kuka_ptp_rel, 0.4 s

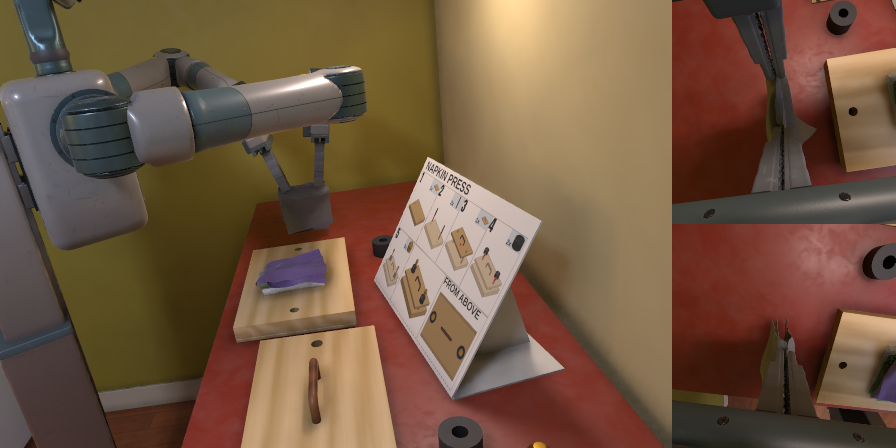R joints 88 3 -91 74 -82 87 -79, 614 100 163, -16 8 -98, -52 -86 1, 3. L joints 101 42 -110 129 73 -66 60, 535 148 162, 25 -15 -96, -52 -85 0, 2. Torso joints 750. Base. Camera -40 -1098 565, 46 81 -36, 83 -54 -14

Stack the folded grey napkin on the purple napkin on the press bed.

R: PTP_REL {A1 -0.14, A2 -0.86, A3 -0.12, A4 -1.54, A5 0.04, A6 0.21, A7 -0.65}
R: GRIP(0.0)
L: PTP_REL {A1 -0.21, A2 0.57, A3 -0.15, A4 -0.53, A5 0.17, A6 0.52, A7 -1.05}
L: GRIP(1.1)
SET_base({forward -65.2, left -78.2, turn_left -0.14})
